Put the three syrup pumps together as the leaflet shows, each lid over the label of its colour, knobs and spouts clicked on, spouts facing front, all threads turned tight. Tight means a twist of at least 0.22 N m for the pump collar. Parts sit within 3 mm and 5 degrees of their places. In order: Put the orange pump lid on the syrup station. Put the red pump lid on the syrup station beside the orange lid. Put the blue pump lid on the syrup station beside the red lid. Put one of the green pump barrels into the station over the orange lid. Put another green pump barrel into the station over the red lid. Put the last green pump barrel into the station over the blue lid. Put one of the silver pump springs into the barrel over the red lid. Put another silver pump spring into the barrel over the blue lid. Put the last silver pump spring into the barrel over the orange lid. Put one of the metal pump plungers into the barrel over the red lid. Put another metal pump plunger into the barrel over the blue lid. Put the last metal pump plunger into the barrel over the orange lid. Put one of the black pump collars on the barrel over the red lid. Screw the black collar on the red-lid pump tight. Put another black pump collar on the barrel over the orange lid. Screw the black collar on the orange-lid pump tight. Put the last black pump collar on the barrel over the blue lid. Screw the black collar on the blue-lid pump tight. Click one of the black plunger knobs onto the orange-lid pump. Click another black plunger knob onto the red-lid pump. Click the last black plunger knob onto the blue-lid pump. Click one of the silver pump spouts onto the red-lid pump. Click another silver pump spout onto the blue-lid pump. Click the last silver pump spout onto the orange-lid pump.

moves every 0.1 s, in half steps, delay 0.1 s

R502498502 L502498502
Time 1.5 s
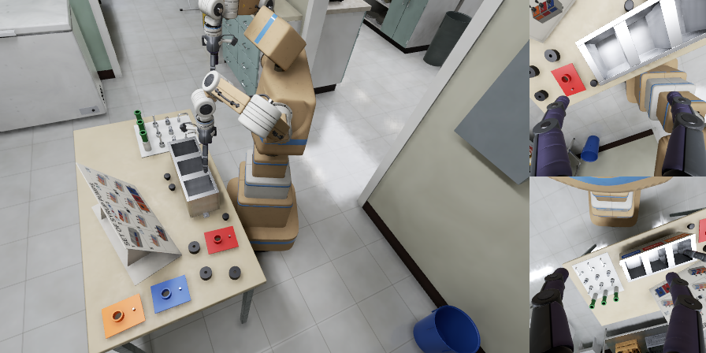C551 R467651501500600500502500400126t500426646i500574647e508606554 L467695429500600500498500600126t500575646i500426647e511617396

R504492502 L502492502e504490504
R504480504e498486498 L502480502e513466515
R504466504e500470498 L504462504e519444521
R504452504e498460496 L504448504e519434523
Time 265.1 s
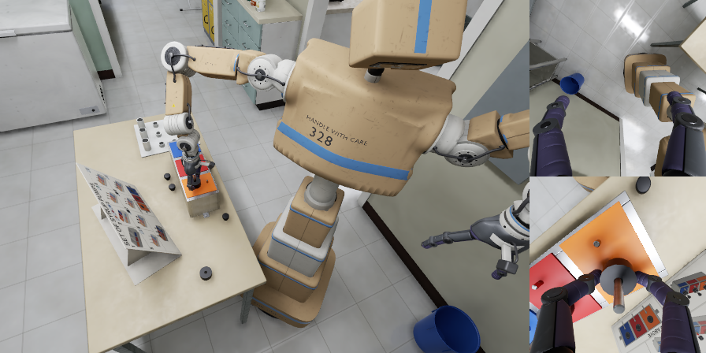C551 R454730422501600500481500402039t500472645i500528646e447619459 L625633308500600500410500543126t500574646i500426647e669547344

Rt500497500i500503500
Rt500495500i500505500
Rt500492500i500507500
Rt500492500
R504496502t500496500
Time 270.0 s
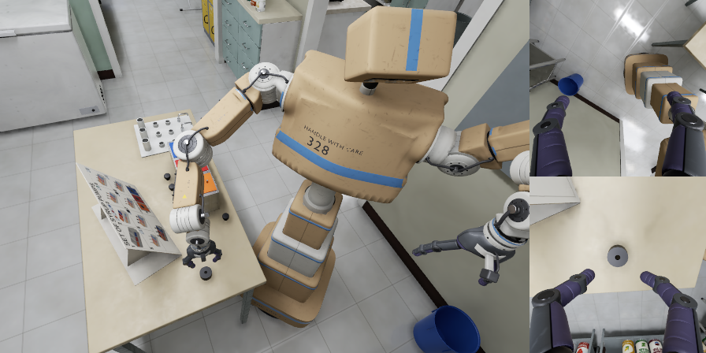C551 R472742342500600500595500531060t500461646i500538646e465648390 L625645308500600500410500543126t500574646i500426647e669557343

R502538504e502544498 L502538504e496542498
R500540502e504546498 L500540504e496542496
R500538502e504546498 L500538502e494540496
R500532502e502542498 L500532502e494538500
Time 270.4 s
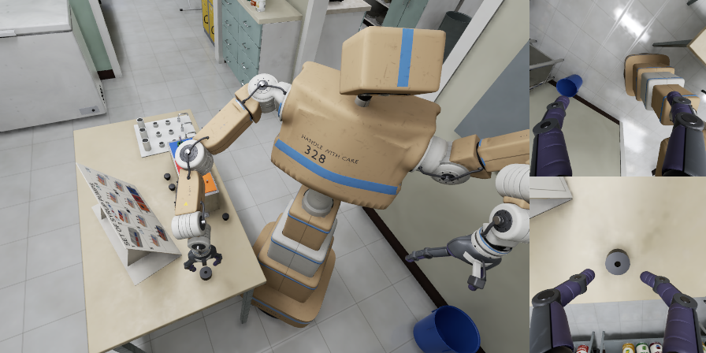C551 R472751343500600500595500531060t500461646i500538646e465658390 L625654308500600500410500543126t500574646i500426647e669566343

R500522502e498536500 L502522504e496534504
Re500520498 L502508504
hold
R502496502
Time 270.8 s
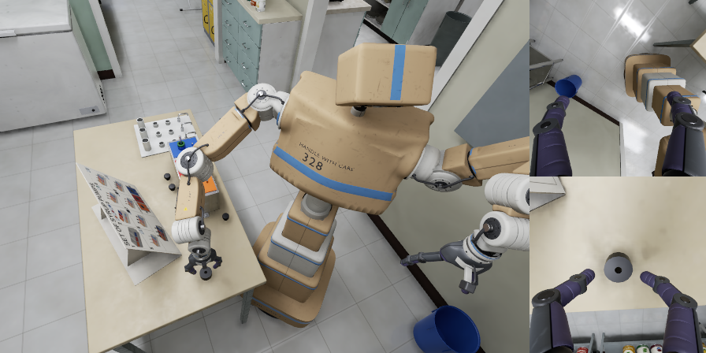C551 R472756342500600500595500531060t500461646i500538646e465665391 L625659308500600500410500543126t500574646i500426647e669572344

hold
hold
R502504502
R502512500
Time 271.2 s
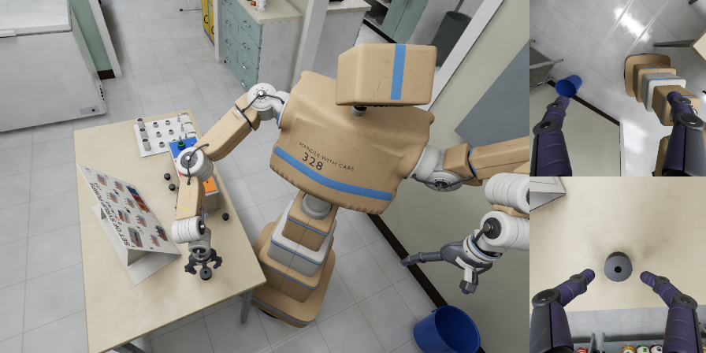C551 R473756342500600500595500532060t500461646i500538646e465665391 L625659308500600500410500543126t500574646i500426647e669572344

R502518500
R502522500
R502524500
R502524502t500505501i500495501
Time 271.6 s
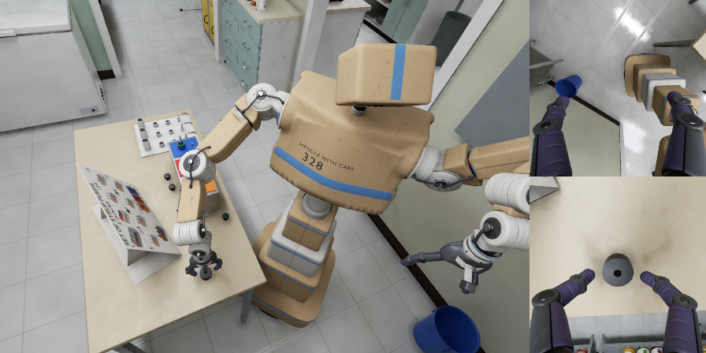C551 R473761342500600500595500531060t500461646i500538646e468667389 L625659308500600500410500543126t500574646i500426647e669572344

R502520502
R502514502
Rt500505500i500495500
Rt500506500i500494500
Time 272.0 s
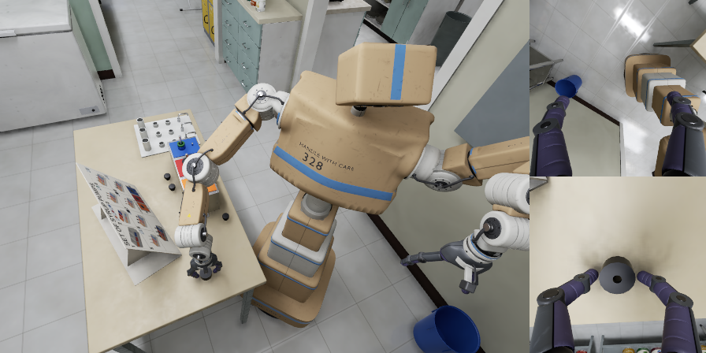C551 R473765342500600500595500532051t500466646i500534647e469669389 L625659308500600500410500543126t500574646i500426647e669572344

R500498504
Rt500506500i500494500
Rt500504499i500494499
Rt500512496i500482494
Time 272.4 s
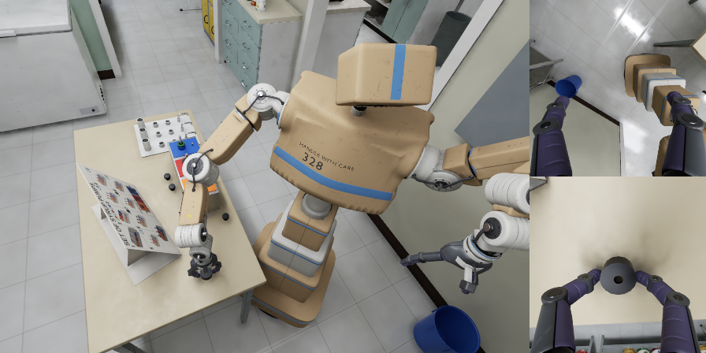C551 R473765342500600500595500531041t500471647i500530647e469669389 L625659308500600500410500543126t500574646i500426647e669572344

Rt500520493i500470489
Rt500522492i500467487
R500494502t500523492i500467487
R498480502500496500500
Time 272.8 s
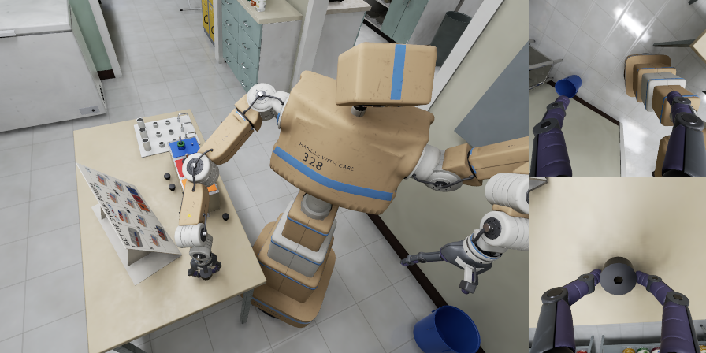C551 R473765342500600500595500531038t500473646i500528646e469669389 L625659308500600500410500543126t500574646i500426647e669572344

R494464504500492500500t500522492
R480446505500474500500
R462430506500454500500
R443422509500434500500
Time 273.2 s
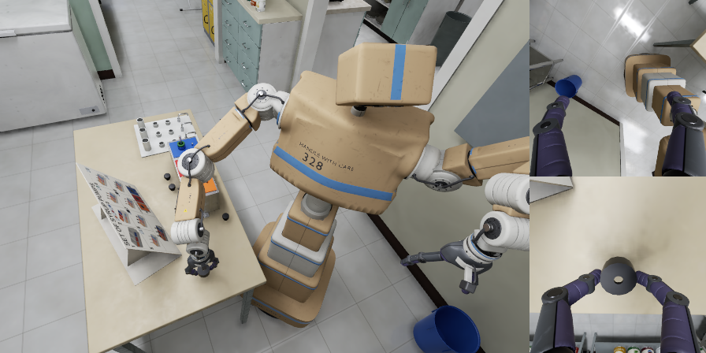C551 R470756342500600500590500544038t500473646i500528646e466665390 L625659308500600500410500543126t500574646i500426647e669572344

R435424514500422500500e459432510
R433428520500414500500
R438432527502414500500
R446436533502414500500e471442522
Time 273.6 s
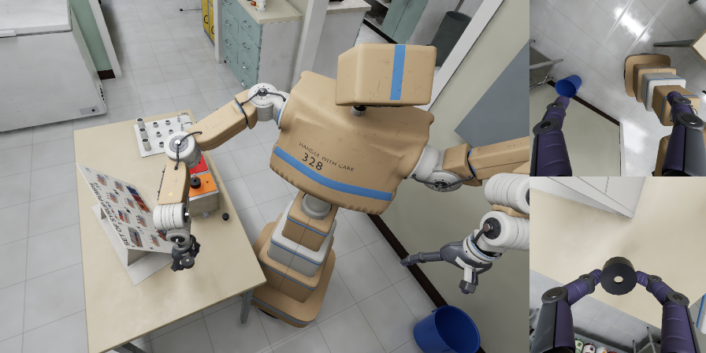C551 R456742345500600499553501585038t500473646i500528646e457653393 L625659308500600500410500543126t500574646i500426647e669573344

R450438537500412500500e468434526
R459442546500412500500e470430536
R469446554502412500500e475438545
R480450563502414500500e475452551
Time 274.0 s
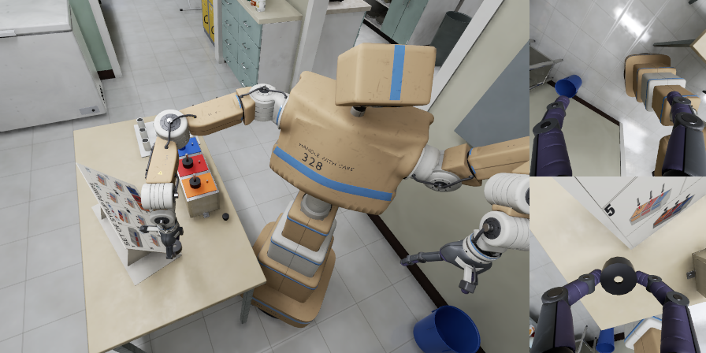C551 R446730353500600499493500600038t500473646i500528646e450639401 L625659308500600500410500543126t500574646i500426647e669573344

R494454570502414500500e477464561
R512454571500414500500e480460565
R528452572500412500500e484458565
R544448571502414500500e491462558
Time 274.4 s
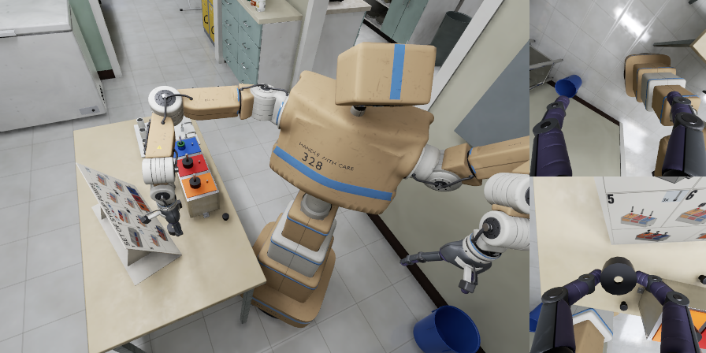C551 R447719369499600499429500571038t500473646i500528646e443627418 L625659308500600500410500543126t500574646i500426647e669572344

R554448565502420500500e495470550
R561450555502430500500e500468536
R558456543502448500500
R546466531502466498500
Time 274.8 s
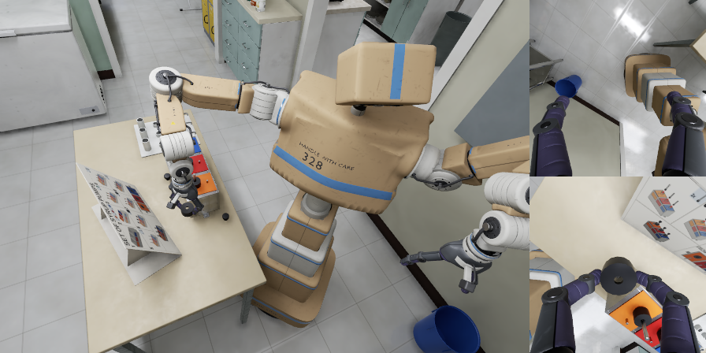C551 R458709381499600499404499528038t500473646i500528646e443621428 L625659308500600500410500543126t500574646i500426647e669572344

R531476520502482498500
R516486509e502486498
hold
hold
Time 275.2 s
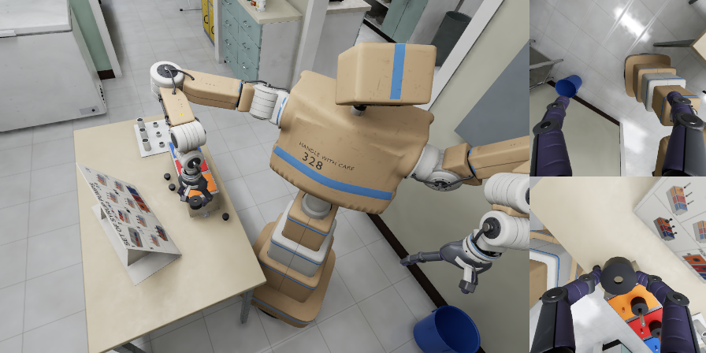C551 R462706383500600500402500520038t500473646i500528646e443619429 L625659308500600500410500543126t500574646i500426647e669572344

L502498502
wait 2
R504498500
hold
R504496500
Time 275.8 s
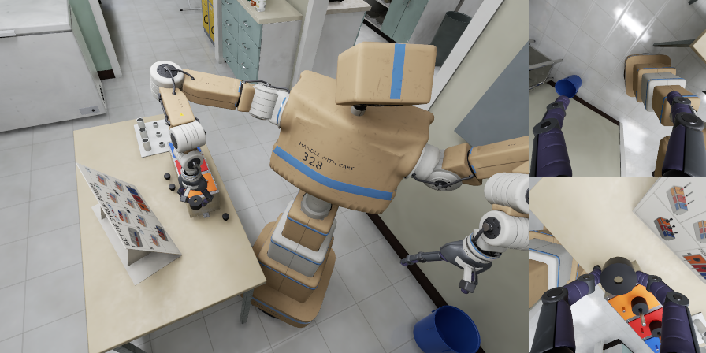C551 R463706383500600500402500520038t500473646i500528646e443619429 L625659308500600500410500543126t500574646i500426647e669572344

hold
hold
hold
B500498497
B499492487
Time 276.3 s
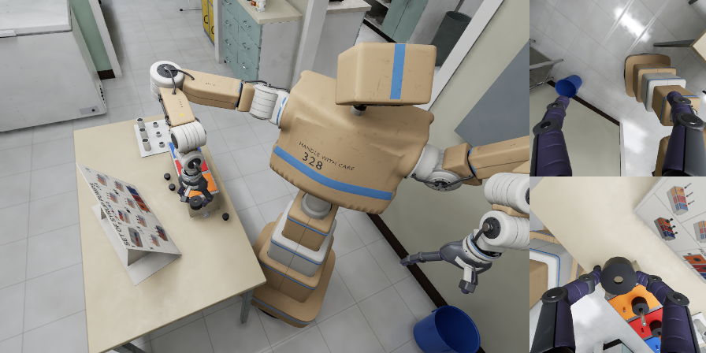C551 R463706383500600500402500520038t500473646i500528646e443619428 L625659308500600500410500543126t500574646i500426647e669572344

B497483472
B496474457
B495466445
B493460436
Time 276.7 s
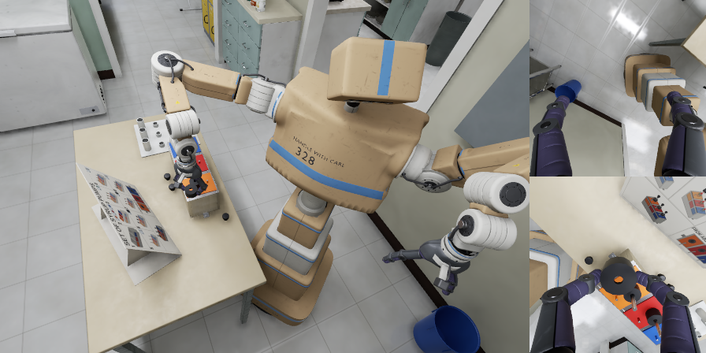C551 R455706399500600500404499529038t500473646i500528646e440619442 L609659309500600500414500551126t500574646i500426647e658572341

B492456429
B491454424
B491455425
B492456427
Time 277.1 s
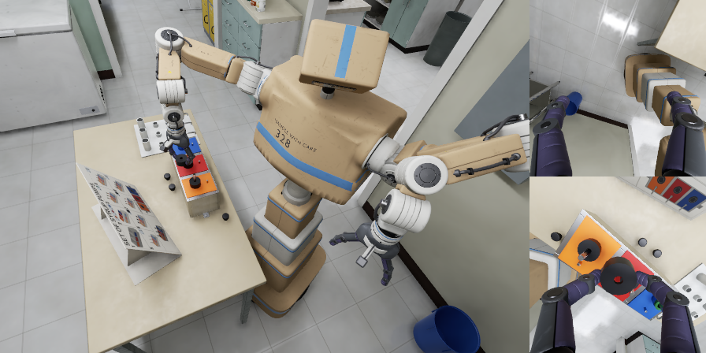C551 R439706442500600500414500551038t500473646i500528646e435619492 L568659319500600500428500570126t500574646i500426647e621572338

B493461436
B494467446
B495473456
B497482470
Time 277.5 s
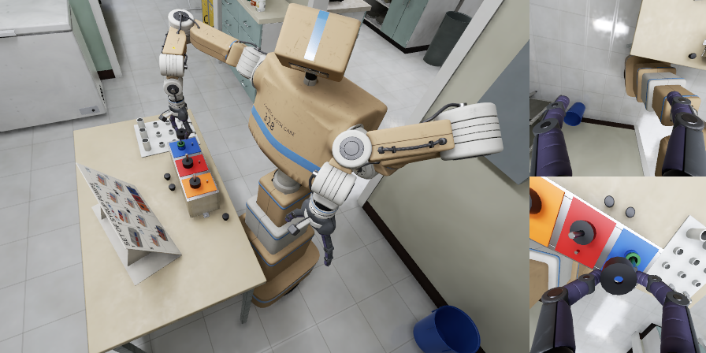C551 R435706471500600500423500563038t500473646i500528646e438619517 L543659330500600500440500580126t500574646i500426647e602572340

B499491486
hold
hold
R502498500
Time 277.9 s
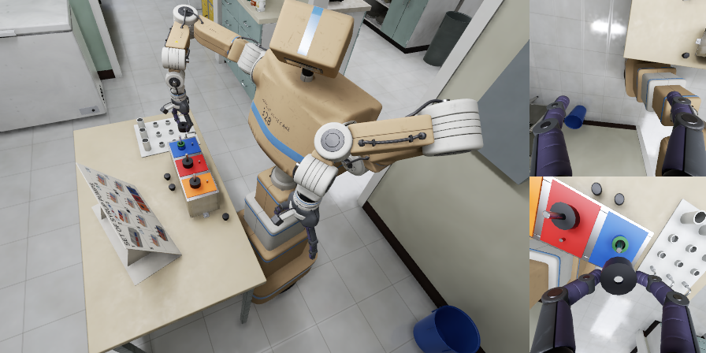C551 R434706478500600500425500566038t500473646i500528646e440619527 L538659332500600500443500582126t500574646i500426647e594572342

hold
hold
hold
hold
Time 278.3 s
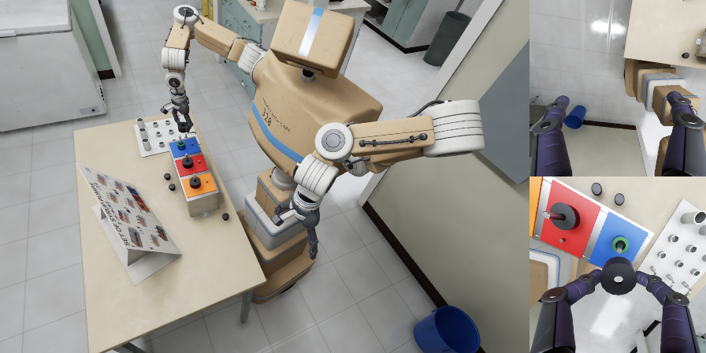C551 R434706478500600500425500566038t500473646i500528646e440619527 L538659333500600500443500582126t500574646i500426647e594572342

hold
hold
hold
hold
R498502496
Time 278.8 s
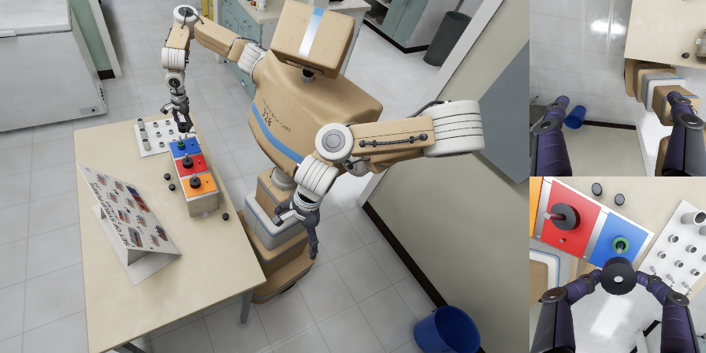C551 R434706478500600500425500566038t500473646i500528646e440619527 L538659333500600500443500582126t500574646i500426647e594572342

R493508490
R487518483
R483526481
R487528485
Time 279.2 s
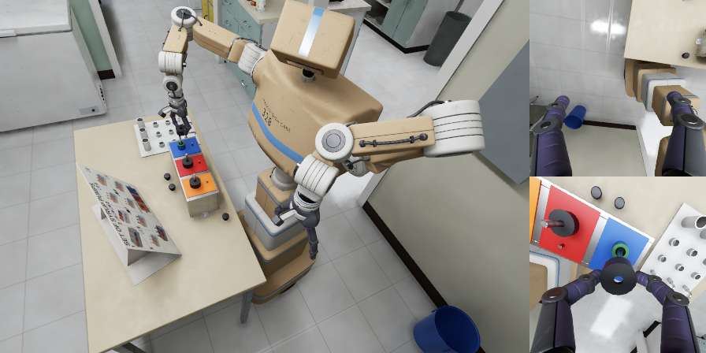C551 R432709476500600500425500566038t500473646i500528646e438620525 L538659333500600500443500582126t500574646i500426647e594572342

R494524492
R500520498
R502518500
R502514500
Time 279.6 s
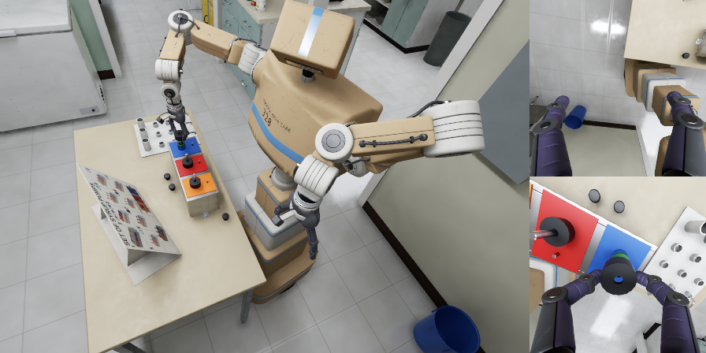C551 R430715474500600500425500566038t500473646i500528646e437622521 L538659333500600500443500582126t500574646i500426647e594572342

R502510502
R502508500
R502506500
hold
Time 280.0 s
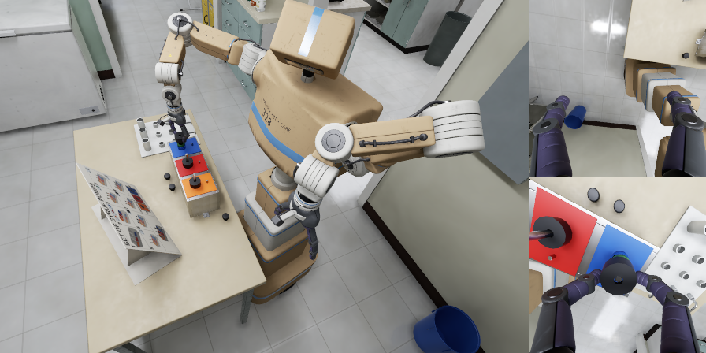C551 R430718474500600500425500566038t500473646i500528646e436624521 L538659333500600500443500582126t500574646i500426647e594572342

hold
hold
R502508502
R502518502
R500524504
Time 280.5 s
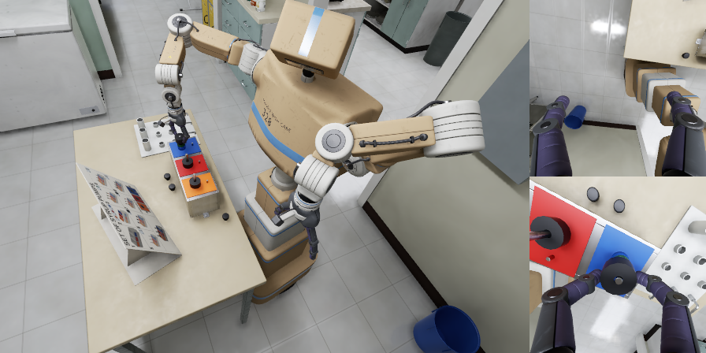C551 R430720474500600500425500566038t500473646i500528646e436624521 L538659333500600500443500582126t500574646i500426647e594572342

R500522506
R500518504
R502514502
R502512500
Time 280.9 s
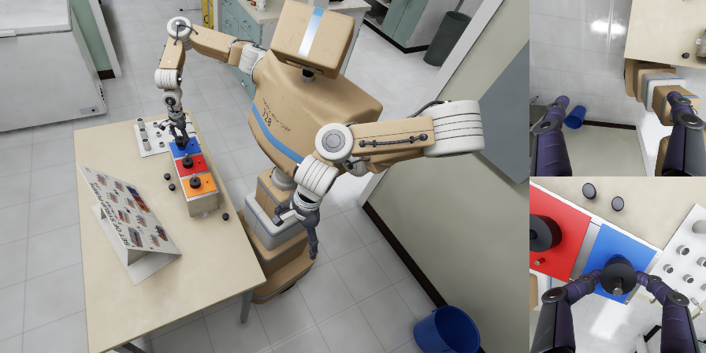C551 R430725475500600500425500566038t500473646i500528646e436627520 L538659333500600500443500582126t500574646i500426647e594572342

R502512502
R502508502
R502504500
hold
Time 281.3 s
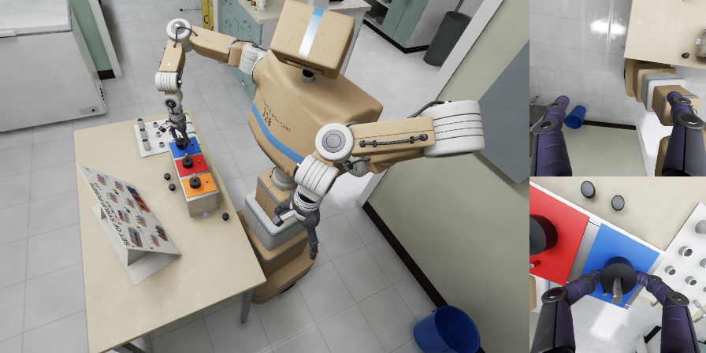C551 R430727475500600500425500566038t500473646i500528646e435629519 L538659333500600500443500582126t500574646i500426647e594572342

hold
R502500502500546500500t500524491i500465485
R502500502500590500500t500525491i500463484
R502498502500610500500t500526490i500462483
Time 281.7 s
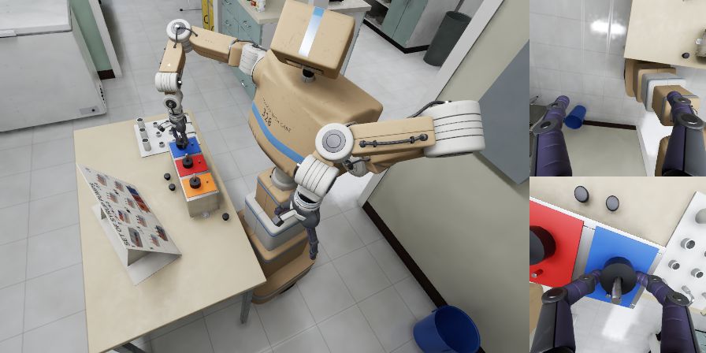C551 R430727474500600500449500586038t500473646i500528646e435630520 L538659333500600500443500582126t500574646i500426647e594572342

R502500502500612500500
R502500502500612500500
R502498502500614500500
R502500504500614500500e500502500 Le494500500
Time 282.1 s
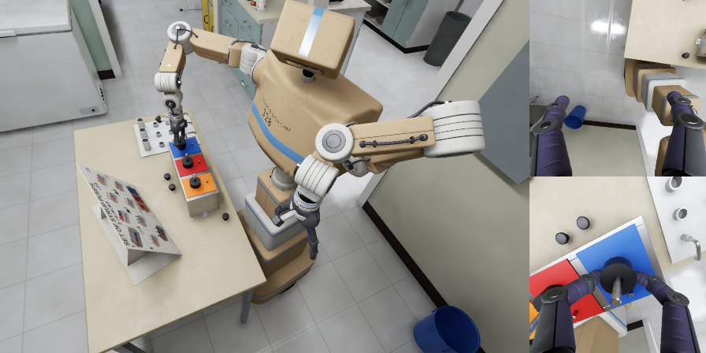C551 R430727474500600500528500596038t500473646i500527646e436632521 L538659333500600500443500582126t500574646i500426647e594572342

R502500504500612502500
R504498504500614500500
R504500504500612500500
R502500504500614500500
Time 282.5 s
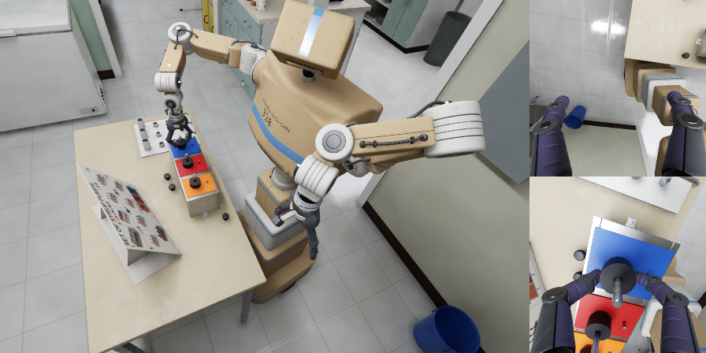C551 R430728474500600500589500546037t500473646i500527646e436633521 L538659333500600500443500582126t500574646i500426647e594572342

R504498504500612500500
R504500502500612500500e498504496
R504500502500614500500
R504498502500612500500
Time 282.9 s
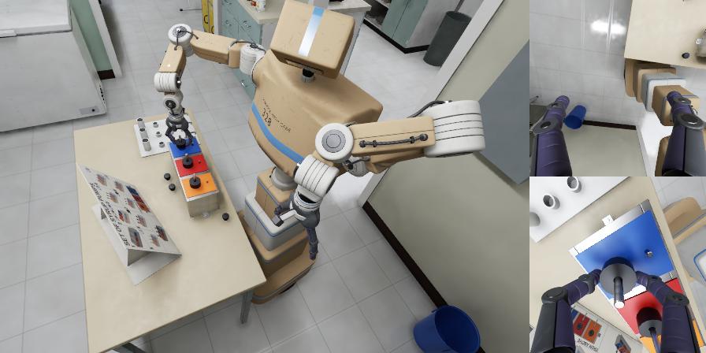C551 R429728474499600500595501467037t500473646i500527646e436634522 L538659333500600500443500582126t500574646i500426647e594572342

R504500502500614500500
R504500502500614500500e498506496
R504498502500612500500
R504498502500614500500
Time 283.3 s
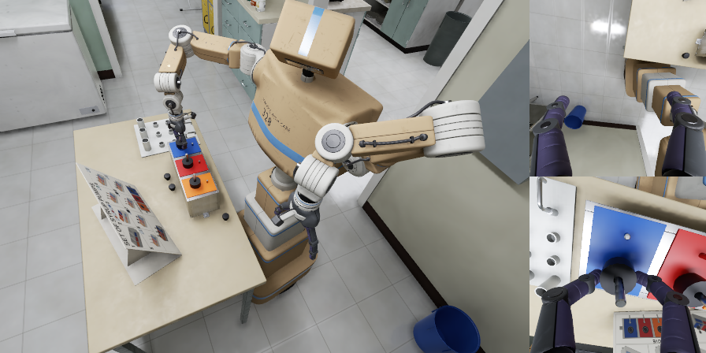C551 R429728475499600500540501408038t500473646i500527646e436635522 L538659333500600500443500582126t500574646i500426647e594572342

R504500502498612500500
R504500500498614500500e500502500
R504498500500614500500
R504498500500610500500
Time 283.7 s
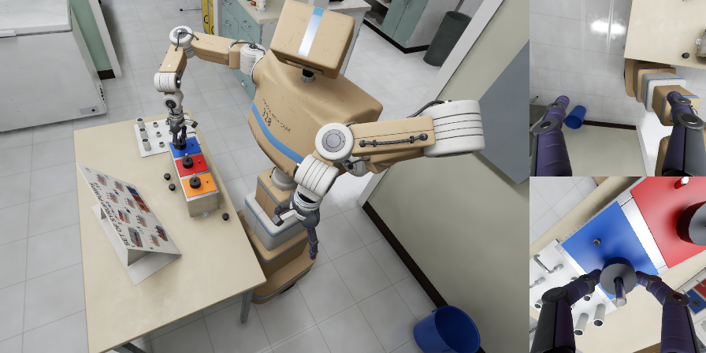C551 R429728475499600500470500405037t500473646i500527646e436636523 L538659333500600500443500582126t500574646i500426647e594572342

R504500500500612500500
R504498500498614500500
R504498500498604500500e500502500
R502500500500568500500
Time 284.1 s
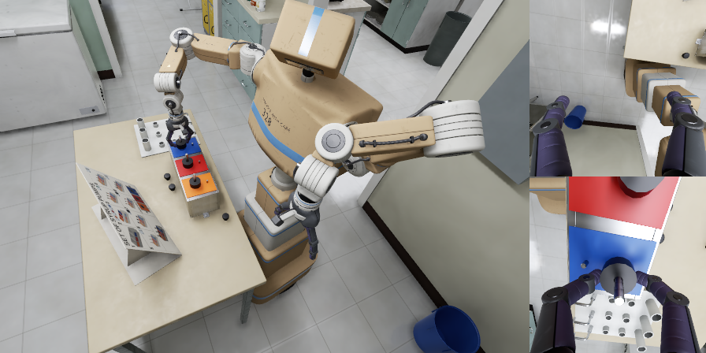C551 R430728475500600500411500455037t500473646i500528646e436638523 L538659333500600500443500582126t500574646i500426647e594572342

R502498500500526500500
hold
hold
R502498498t500520493i500471489
R500496498500492500500t500507499i500489498
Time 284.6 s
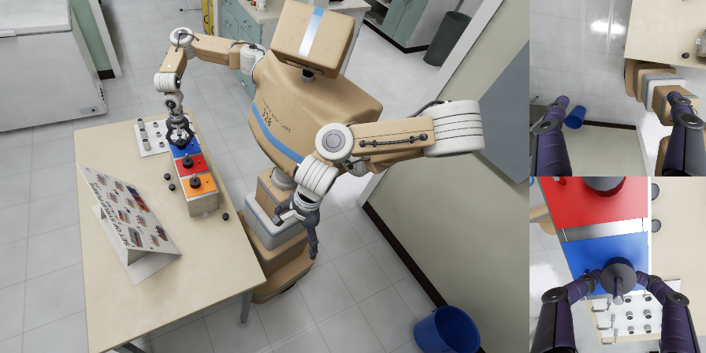C551 R430728475500600500403500474038t500473646i500527646e436637523 L538659333500600500443500582126t500574646i500426647e594572342

R500496498500456500500t500499500i500501500
R500498500500414500500t500497500i500503500
R502498500500392500500t500495500i500505500
R502498500500390500500t500492500i500507500
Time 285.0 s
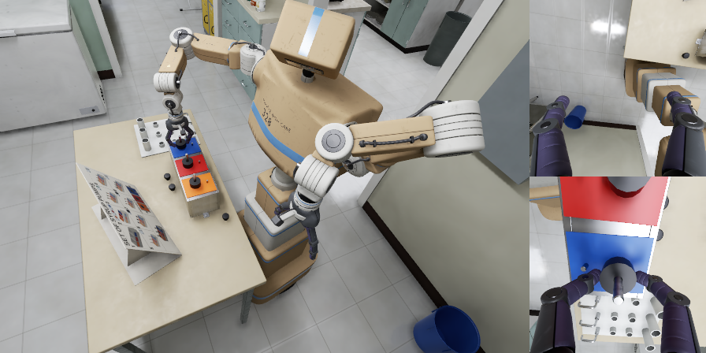C551 R429728474500600500421500438043t500470646i500530646e436637522 L538659333500600500443500582126t500574646i500426647e594572342

R502496500500386500500i500507500e496492492
R502496500500388500500t500496500i500504500
R502496500500386500500t500499500i500501500
R504498502500388500500
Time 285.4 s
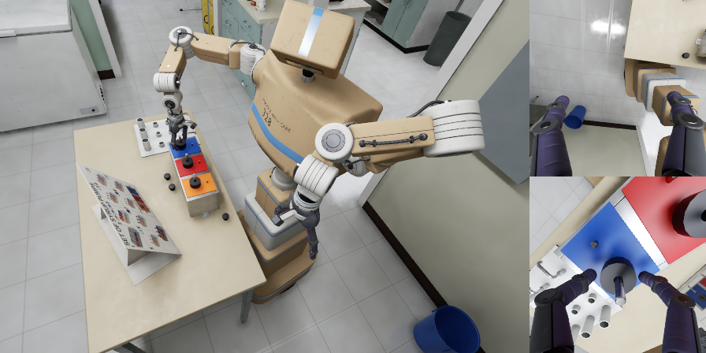C551 R429728474500600500481500402056t500463646i500536646e436636522 L538659333500600500443500582126t500574646i500426647e594572342

R502498502500386502500e498492496
R502498500500390502500
R502496500500390500500
R502498500500390500500
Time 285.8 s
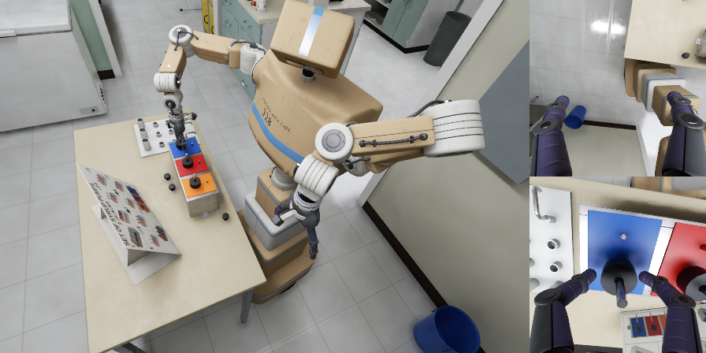C551 R429728474500600500558500419056t500463646i500536646e436635522 L538659333500600500443500582126t500574646i500426647e594572342

R502498500500388500500e495490490
R502498500502388500500
R502496500500388500500
R502496502500386500500
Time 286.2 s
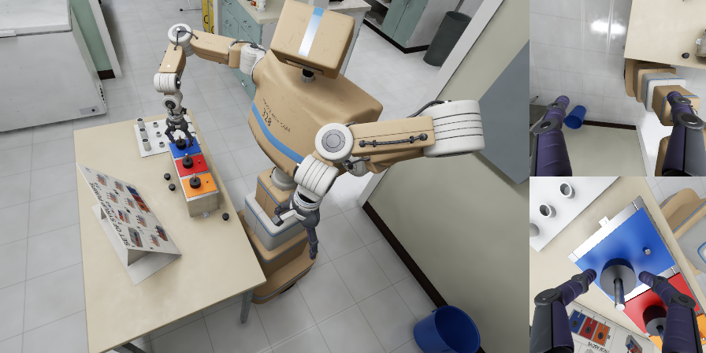C551 R429728474500600500600500496056t500463646i500536646e436633521 L538659333500600500443500582126t500574646i500426647e594572342

R502496502500388500500
R504498500500388502500
R502498500500388500500e496492494
R502496500500386500500
